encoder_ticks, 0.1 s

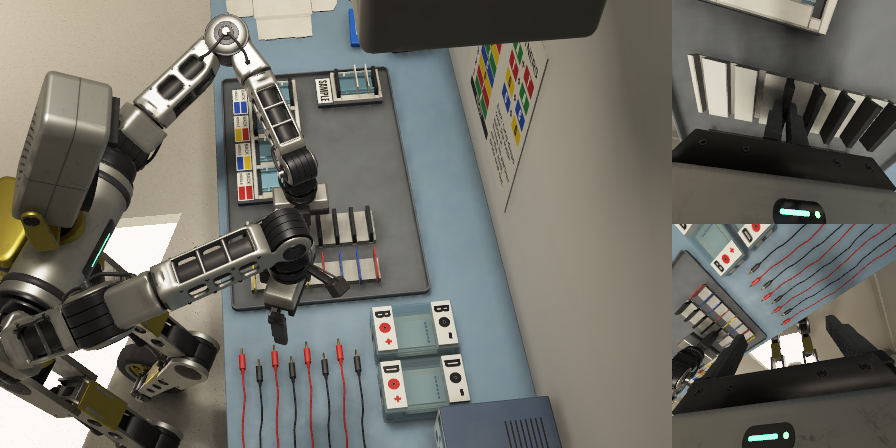R joints 137 1 -126 49 -35 100 -142, 490 -44 332, 0 0 -100, 0 -100 0, 110. L joints -51 121 38 116 -79 66 -21, 387 293 36, 0 0 -100, 92 39 0, 7. Torso joints 331. Base. Camera 748 -671 1559, -16 54 -83, 96 29 0
3605,2055,618,2611,1653,3187,435,110,1468,3430,2477,3366,1146,2805,1806,7,331,0,0,2048

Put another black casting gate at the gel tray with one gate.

3605,2056,618,2612,1653,3186,436,110,1485,3427,2481,3367,1159,2821,1802,4,331,0,0,2048
